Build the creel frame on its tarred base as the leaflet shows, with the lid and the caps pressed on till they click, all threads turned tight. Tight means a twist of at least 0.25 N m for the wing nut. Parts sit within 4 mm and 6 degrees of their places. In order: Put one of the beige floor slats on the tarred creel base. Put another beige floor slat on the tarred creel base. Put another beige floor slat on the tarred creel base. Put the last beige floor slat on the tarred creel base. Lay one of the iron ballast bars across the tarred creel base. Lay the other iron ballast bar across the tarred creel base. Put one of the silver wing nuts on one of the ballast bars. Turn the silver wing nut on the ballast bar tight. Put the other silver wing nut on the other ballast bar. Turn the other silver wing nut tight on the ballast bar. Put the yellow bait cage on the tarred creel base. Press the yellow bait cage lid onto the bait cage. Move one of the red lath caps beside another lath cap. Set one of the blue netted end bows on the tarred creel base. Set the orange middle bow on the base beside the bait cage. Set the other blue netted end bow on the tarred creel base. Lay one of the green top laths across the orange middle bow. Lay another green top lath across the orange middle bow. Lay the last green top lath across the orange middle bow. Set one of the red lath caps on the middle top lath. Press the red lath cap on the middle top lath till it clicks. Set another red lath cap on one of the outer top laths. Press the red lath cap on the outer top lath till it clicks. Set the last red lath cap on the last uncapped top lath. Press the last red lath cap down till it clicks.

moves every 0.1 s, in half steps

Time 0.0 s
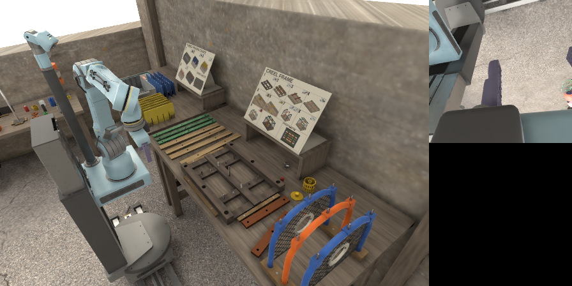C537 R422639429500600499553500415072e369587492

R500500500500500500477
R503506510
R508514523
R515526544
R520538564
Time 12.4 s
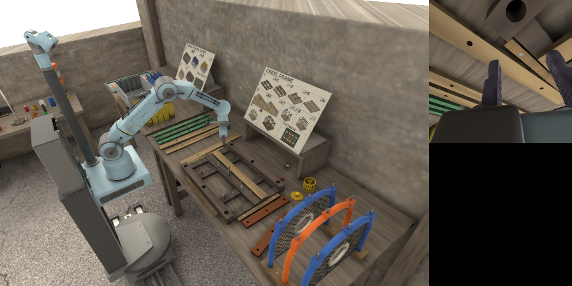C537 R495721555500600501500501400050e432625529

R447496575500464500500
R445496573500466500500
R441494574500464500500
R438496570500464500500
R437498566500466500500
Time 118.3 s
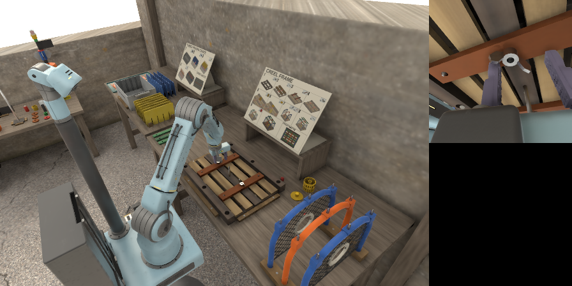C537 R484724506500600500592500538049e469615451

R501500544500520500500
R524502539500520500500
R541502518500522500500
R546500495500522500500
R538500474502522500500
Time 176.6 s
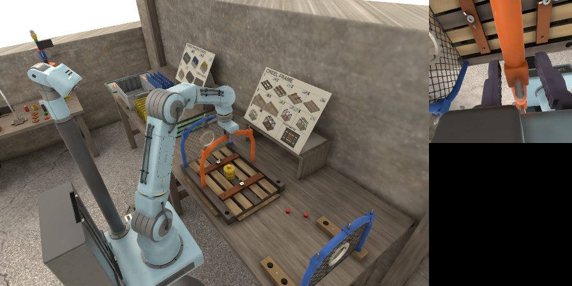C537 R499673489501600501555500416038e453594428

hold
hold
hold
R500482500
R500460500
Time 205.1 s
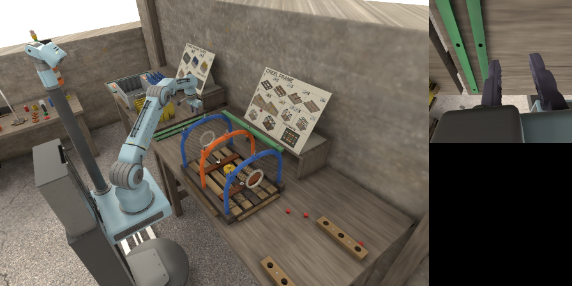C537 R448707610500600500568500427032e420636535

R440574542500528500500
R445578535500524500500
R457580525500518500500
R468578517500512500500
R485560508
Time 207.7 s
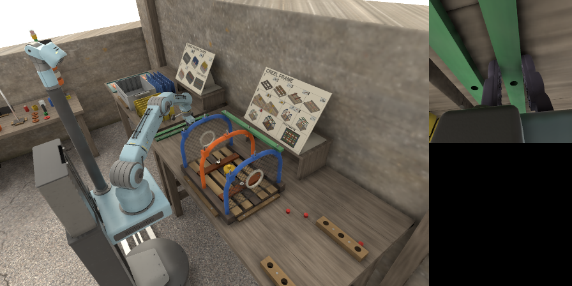C537 R437738618500600500554500416023e414656546

R502462498
R504436489500498500500
R509418480500494500500
R513406468500488500500
R518406459500480500500
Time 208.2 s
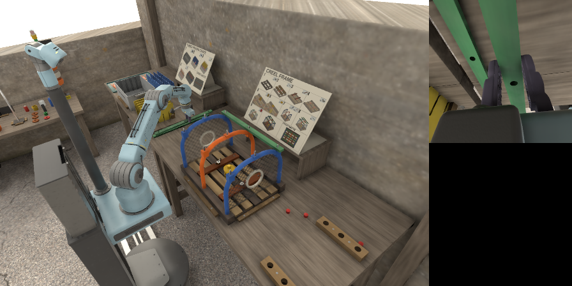C537 R439720614500600500558500419023e414642541

R523406452500474500500
R524408448500472500500
R524410446500472500500
R526414443498472500500
R527418439498472500500
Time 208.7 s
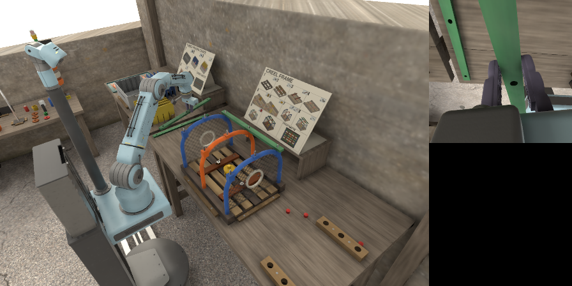C537 R445697601500600501576500434023e417622526

R529420437500470500500
R528422435500470500500
R532424430500472500500
R531426428500472500500
R533432426500472500500
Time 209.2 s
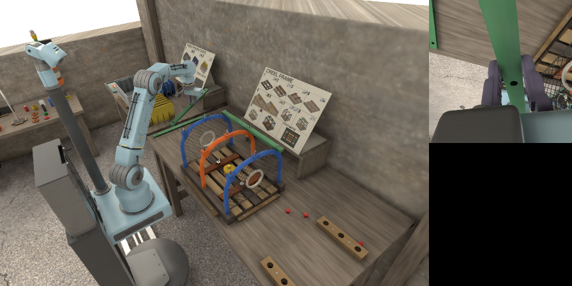C537 R454673580500600501592500461023e419607508

R533434426500472500500
R536434422500470500500
R536440420498470500500
R538444417498470500500
R538448415500472500500
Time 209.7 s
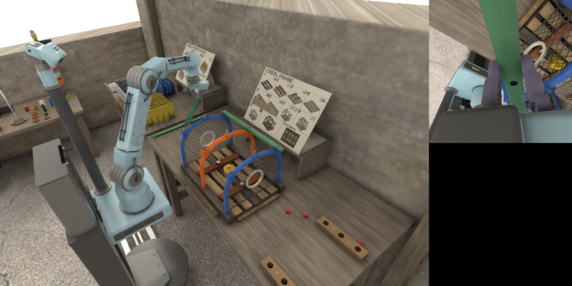C537 R462658561500600500599500485023e419597491

R539450413500472500500
R539458411500470500500
R541462411500470500500
R542466406500470500500
R542472406500472500500
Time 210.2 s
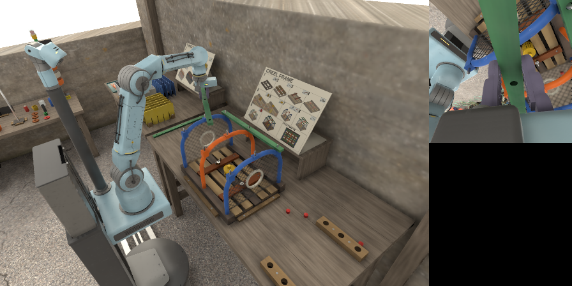C537 R474645534500600500599500516023e417591476

R542480406500472498500
R544486404500470498500
R544494404500470500500
R544504404500472500500
R544518404500474500500
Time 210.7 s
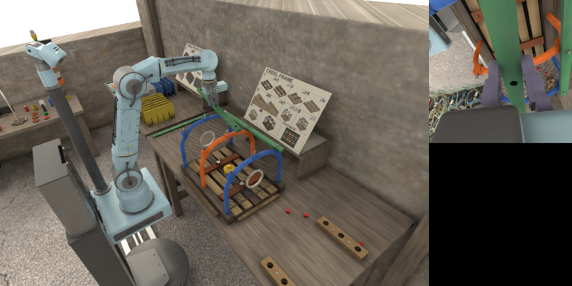C537 R485642510500600500592500540023e416589466

R541532411500478500500
R535550428498484500500
R526562445498490498500
R514556472
R503540491
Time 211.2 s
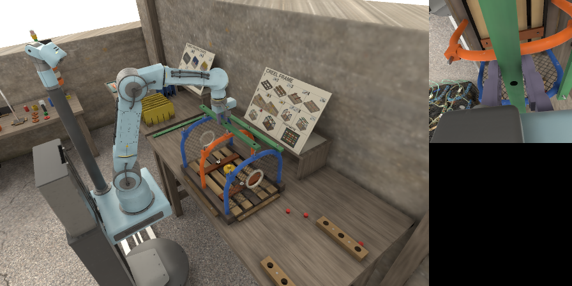C537 R494655490500600500584500554023e419589462

R500518500500500500500
hold
R500500500
hold
hold
R502508502500498498500
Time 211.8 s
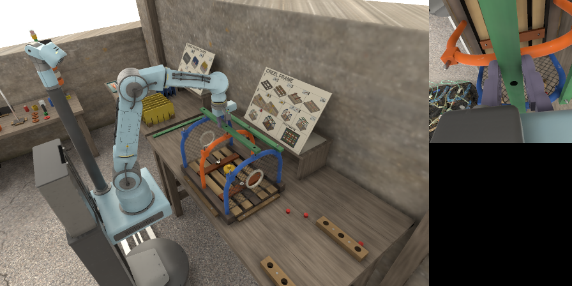C537 R494658490500600500584500554023e419589462

R503516504
R503522504
R502524502
R500528500
R500526500
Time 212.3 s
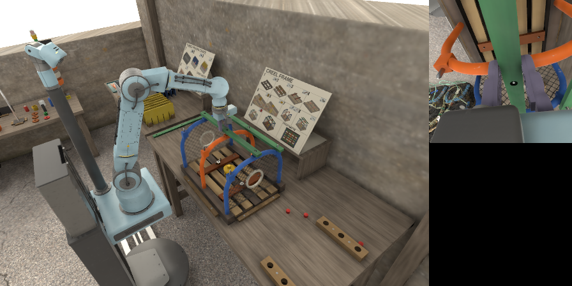C537 R494664490501600500583500555023e421590463

R500516500
hold
hold
R500500500500500500500
R500500500500500500510
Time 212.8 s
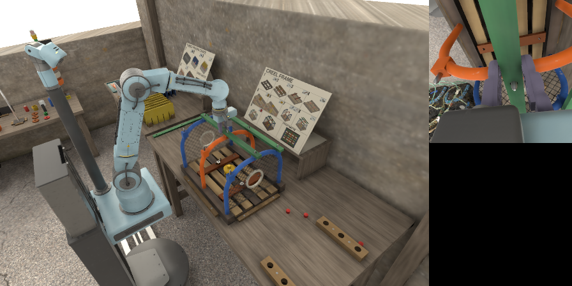C537 R494666490501600500583499555023e421590463

R500500500500500500509
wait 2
R500500500
hold
R498500498
hold
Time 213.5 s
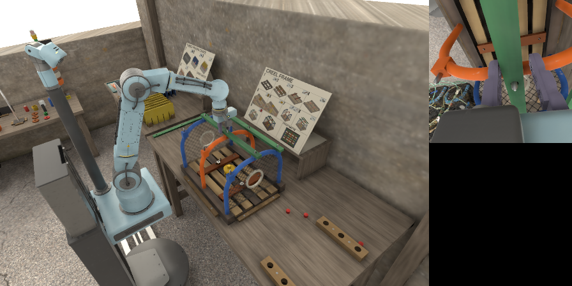C537 R494666490501600500583499555032e421590463

hold
hold
R500484500
R499464504
R497446521500502500500
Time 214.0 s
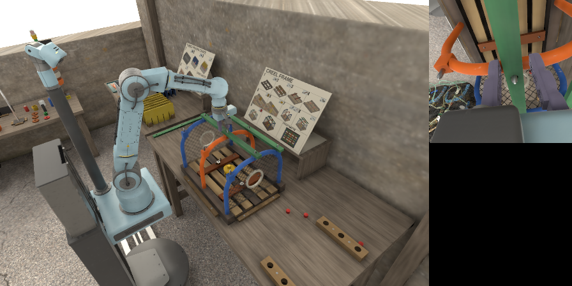C537 R494662490501600500584499555032e420590463

R492438542500506500500
R484456569500512500500
R476484591500518500500
R469504602498524500500
R465512599500526500500
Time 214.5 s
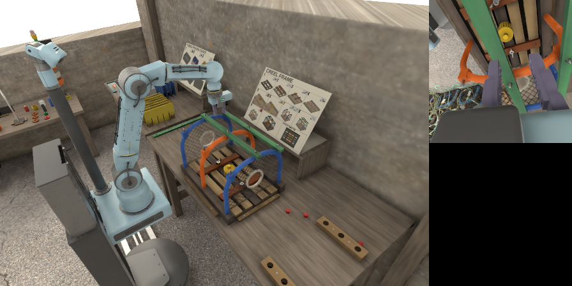C537 R489654510501600499590499543032e420590469

R460518597500528500500
R460522593500530502500
R456526594500530502500
R452528594500530500500
R451530590500530500500
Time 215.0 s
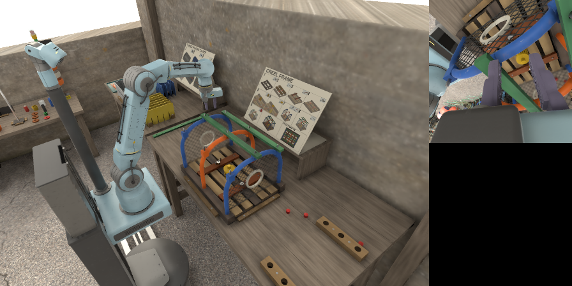C537 R478660536501600499599500517032e421594480

R451534589500530500500e494516554
R451534587500530500500
R449536587500530500500
R448538583500530500500
R446540581500530500500
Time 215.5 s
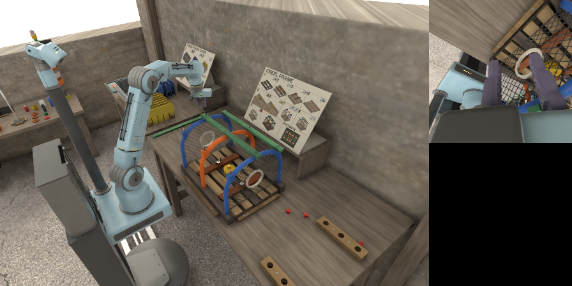C537 R465668558500600499600500491032e420599495

R446540581502530500500
R445542579502528500500
R443544576500528500500
R443548576500530500500
R443550574500530500500
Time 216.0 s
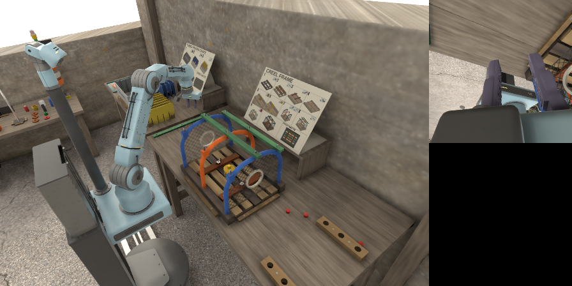C537 R448682582500600499592499461032e416608512

R440552570500530500500
R438556570500530500500
R442556568502530500500
R443560563502530500500
R438564560500530500500
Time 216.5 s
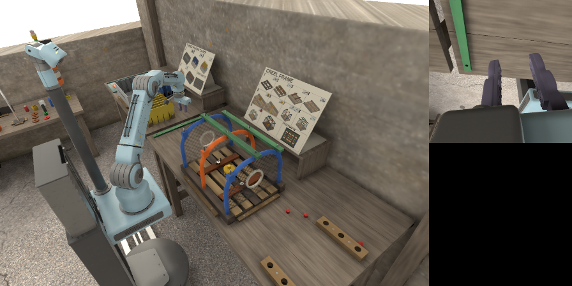C537 R432697601500600500577500436032e409621528

R440568556500528500500
R441570552500528500500
R444574545500526500500
R448582540500522500500
R460586530502516500500
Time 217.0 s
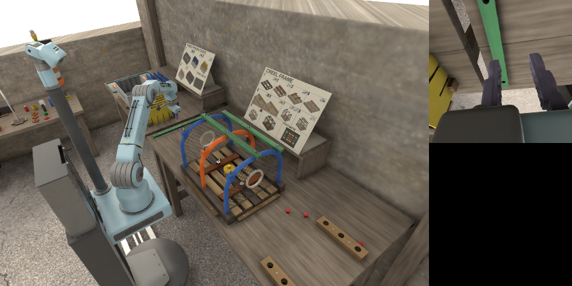C537 R416717615500600499558499419032e401638541

R471580519502510500500
R485560508
R494542503
R500522500
hold
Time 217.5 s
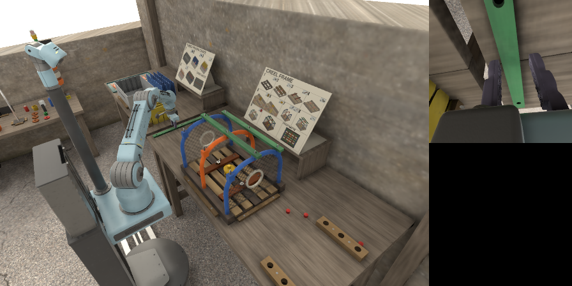C537 R412732618500600500555500416032e399646545

hold
R498512500
R494524503
R496528503498500502500
R500522500
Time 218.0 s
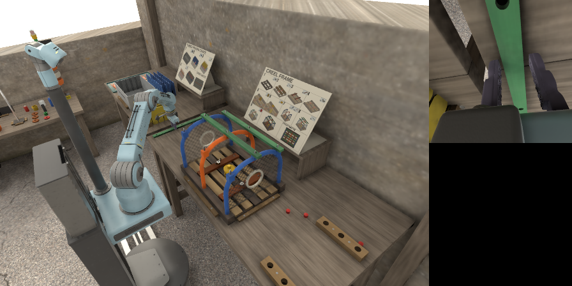C537 R411736618500600500555500416032e399649547

R504514497
R501504496
R501500496
hold
hold
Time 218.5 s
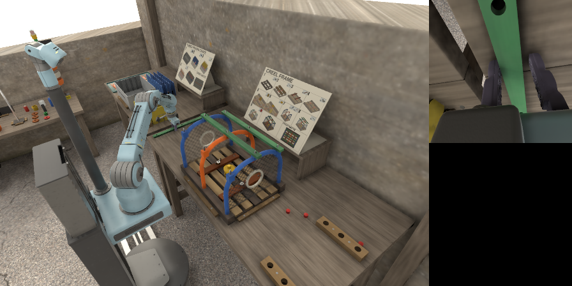C537 R412738618499600499555500416032e399649547

R500500500500500500468
hold
hold
hold
hold
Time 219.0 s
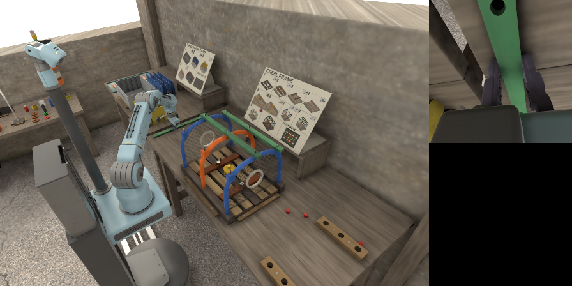C537 R412738618499600499555500416023e399649547

hold
hold
hold
R500482500
R502460498
R506430489
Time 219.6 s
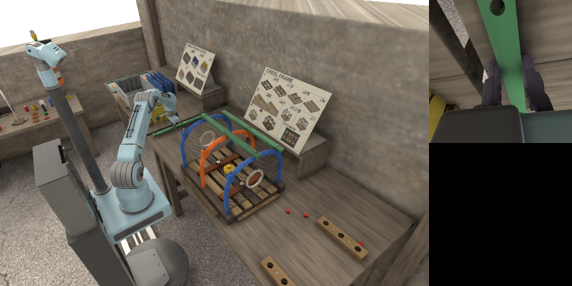C537 R412734617499600500555500416023e399647546

R510412476
R514404461
R519404453
R524406446
R525408441
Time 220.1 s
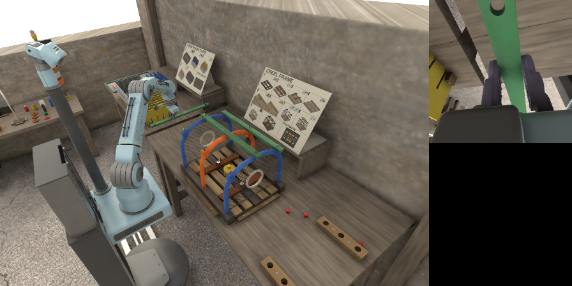C537 R417709607499600500555500416023e400626534

R527414437
R528416433500502498500
R529418429500508498500
R531420426500514500500
R531426428500524500500
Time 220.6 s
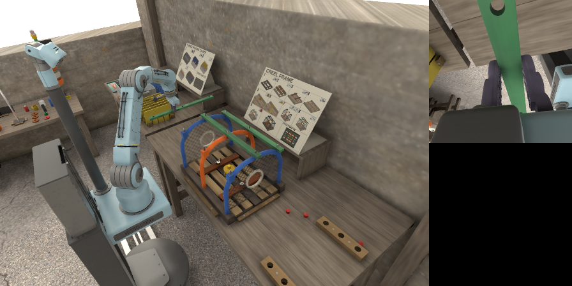C537 R424686588500600500550500413023e401607515

R533430424498534500500
R533434422498538500500
R535438422500538500500
R534440420500538498500
R536442418498538498500
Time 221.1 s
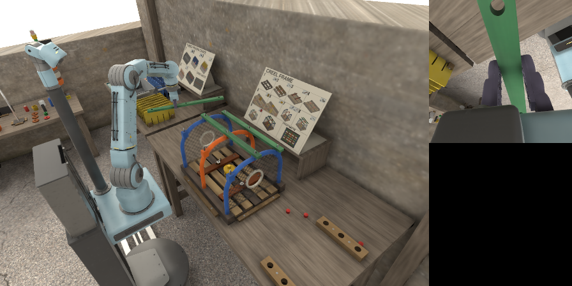C537 R433668566500600501517501401023e400594495

R536448418498538500500
R538454415500538500500
R539456411500538500500
R539458411500538500500
R539464411498538500500
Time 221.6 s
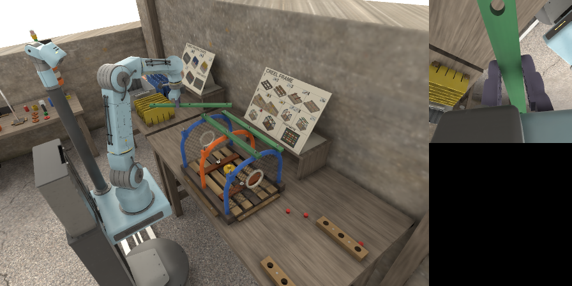C537 R443655542500600501481501402023e398587476

R540468407498538498500
R540474407500538498500
R540480405500538500500
R540486405498536500500
R544492402498538500500
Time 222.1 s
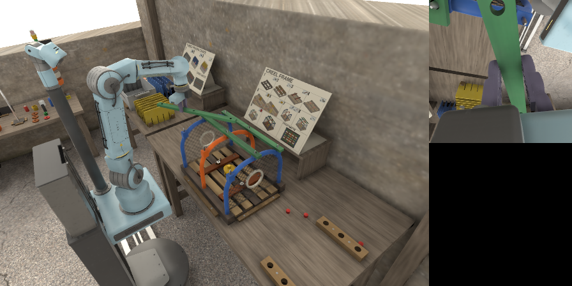C537 R454649516500600500447500415023e396585460

R542500405500538500500
R542506406500536498500
R540518407498536498500
R539532411498536500500
R535552424500528500500
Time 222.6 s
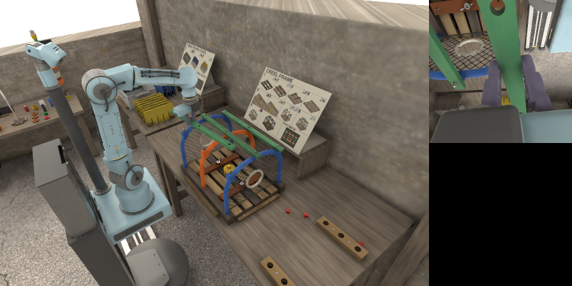C537 R465653490500600500421500439023e395584452

R526562443500516500500
R514556470498508500500
R504540489
R500520498
R500506500
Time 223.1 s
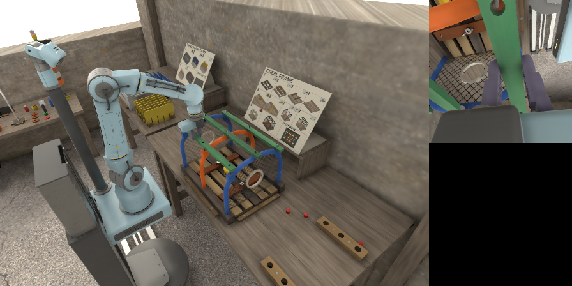C537 R468665481500600500416500446023e397585455

hold
hold
R501508506502500498500
R502516510504500497500
R501522508
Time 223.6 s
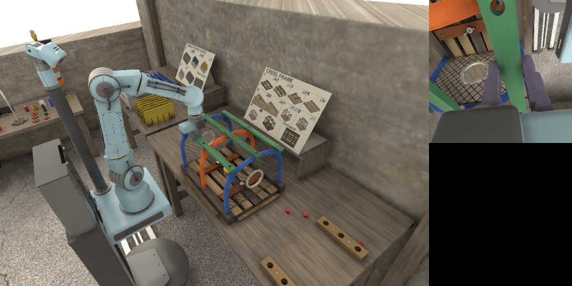C537 R469667483501600501416502446023e398585455

R500526502
R500528500
R500528500
R500518500
hold
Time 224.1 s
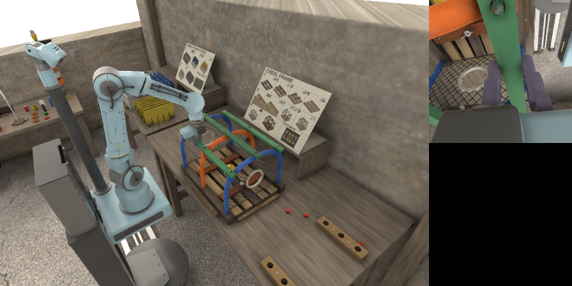C537 R469674483501600502416502446023e400585458

hold
R500500500500500500510
R500500500500500500509
hold
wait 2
R502500502
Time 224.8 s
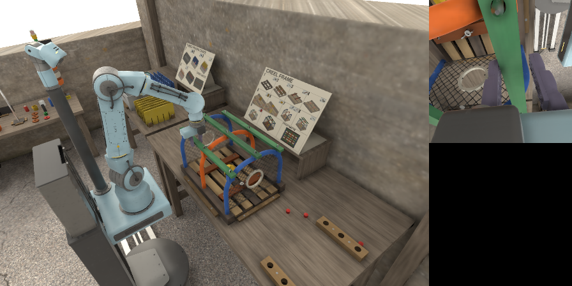C537 R469674483501600502416502446032e400585458

hold
hold
hold
R500488500
R500474500
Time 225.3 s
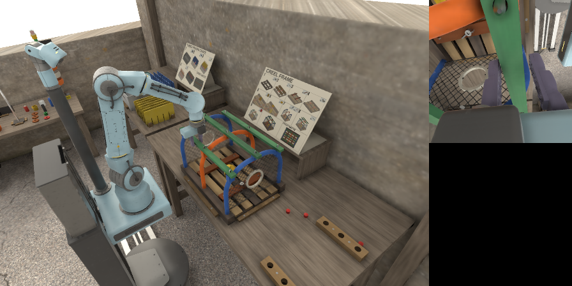C537 R469673483501600502416502446032e400585458

R500460500
R500454500
R500460500
R500472500
R500486500
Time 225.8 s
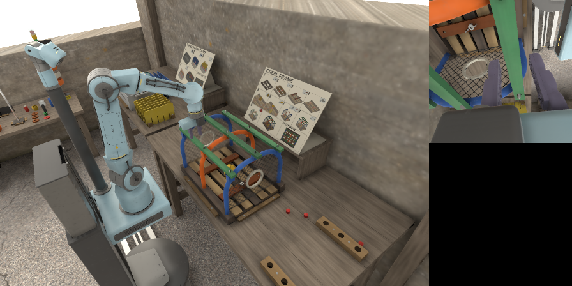C537 R469663483501600502416502446032e397584454

hold
hold
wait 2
B500497500
B500491500
B500482500
